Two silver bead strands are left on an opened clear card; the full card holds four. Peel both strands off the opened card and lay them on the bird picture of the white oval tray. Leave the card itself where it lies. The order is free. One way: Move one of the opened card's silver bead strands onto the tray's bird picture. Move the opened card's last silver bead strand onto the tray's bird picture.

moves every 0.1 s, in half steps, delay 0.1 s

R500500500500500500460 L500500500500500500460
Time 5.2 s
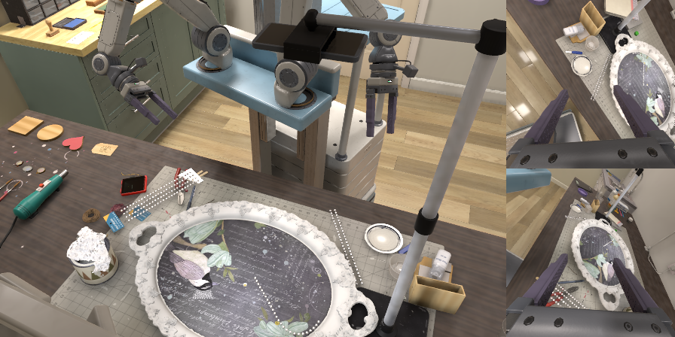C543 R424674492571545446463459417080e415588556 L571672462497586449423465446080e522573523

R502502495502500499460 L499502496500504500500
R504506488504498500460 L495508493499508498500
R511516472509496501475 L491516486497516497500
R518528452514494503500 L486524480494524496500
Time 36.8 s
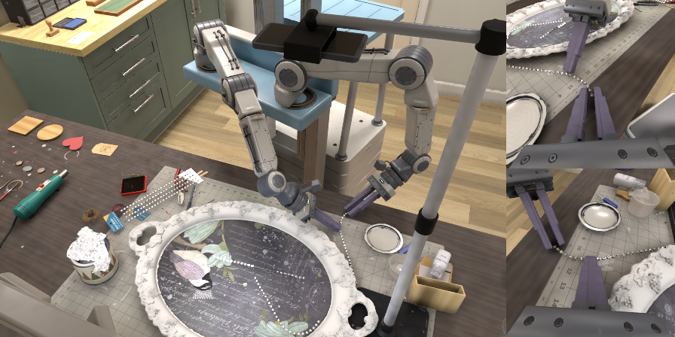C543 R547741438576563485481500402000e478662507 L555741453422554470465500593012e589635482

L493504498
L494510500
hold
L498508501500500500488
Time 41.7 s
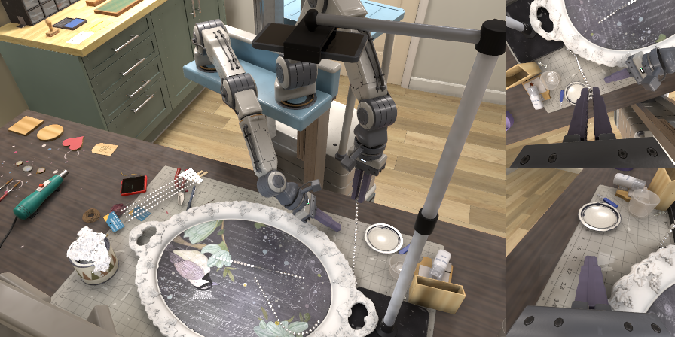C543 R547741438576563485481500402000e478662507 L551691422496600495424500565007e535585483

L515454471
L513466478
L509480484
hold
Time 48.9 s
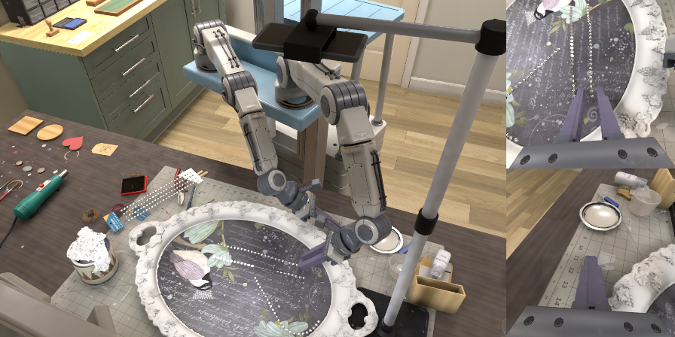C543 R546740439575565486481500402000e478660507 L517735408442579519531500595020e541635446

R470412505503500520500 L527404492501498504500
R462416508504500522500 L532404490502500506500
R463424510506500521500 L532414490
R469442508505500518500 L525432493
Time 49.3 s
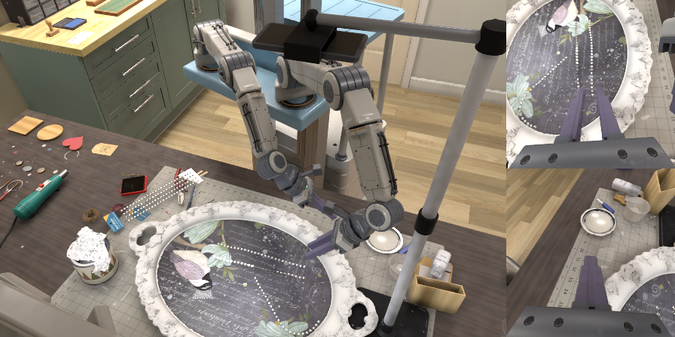C543 R542727440569572486481500402000e478645508 L521721406440578519531500595020e542627449

R478458504503500514500 L518452495501500502500
R486474503 L510470498
hold
hold
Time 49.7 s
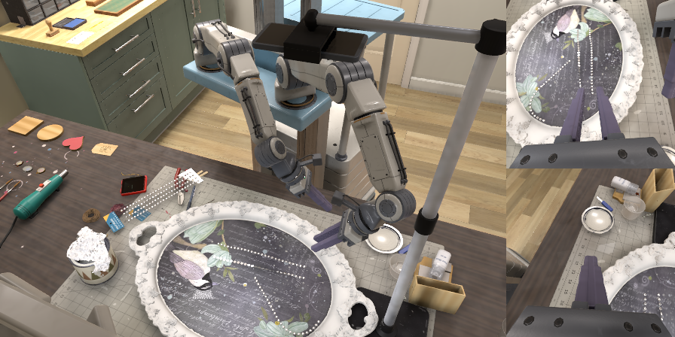C543 R538720441563576487481500402000e478636509 L523713406439577520531500595020e544623451

hold
hold
hold
hold
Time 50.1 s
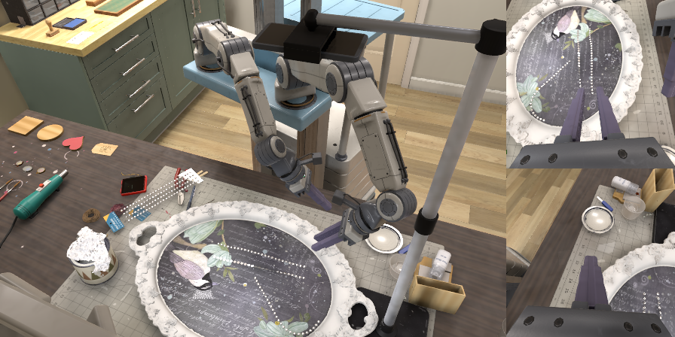C543 R538720441563577488481500402000e477635510 L524713406439577520531500595020e544623451

hold
hold
hold
hold
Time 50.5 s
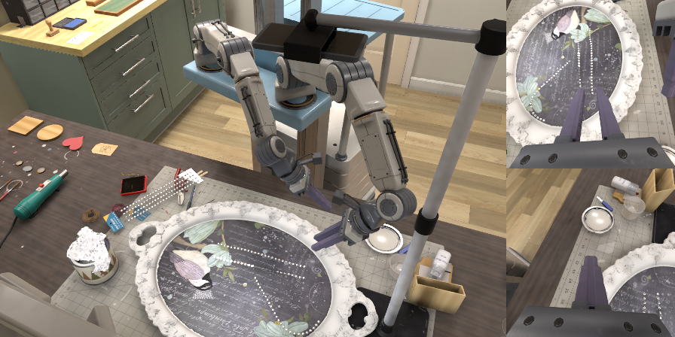C543 R538720441563577488481500402000e477635510 L524713406439577520531500595020e544623451

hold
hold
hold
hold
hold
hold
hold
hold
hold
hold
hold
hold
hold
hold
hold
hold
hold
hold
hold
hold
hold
L500500500
done
